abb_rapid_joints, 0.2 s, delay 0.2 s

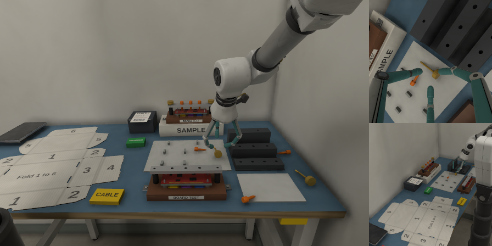R joints 54 89 -91 100 -104 29 10, 439 -477 66, 42 6 -91, -90 -13 -42, 42, tips 0 -28 199, 23 14 199, -24 14 199. Torso joints 529. Base. Camera -218 -435 435, 91 11 -41, 10 -99 -4
MoveAbsJ [54.5,88.9,-91.3,99.9,-103.9,29.3,9.8], vmax, fine, tool0;
g_MoveTo 42.2;
Set_thumb [0.0,-27.5,199.5];
Set_index [23.4,13.9,199.1];
Set_middle [-23.9,13.9,199.0];
Set_torso [529.3];
Set_base [0.0,0.0,0.0];

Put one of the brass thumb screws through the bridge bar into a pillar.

MoveAbsJ [53.3,87.3,-92.0,97.4,-102.1,27.1,7.8], vmax, fine, tool0;
g_MoveTo 42.6;
Set_thumb [0.0,-27.1,199.5];
Set_index [23.7,14.2,199.2];
Set_middle [-24.2,14.2,199.0];
Set_base [0.0,0.1,0.0];
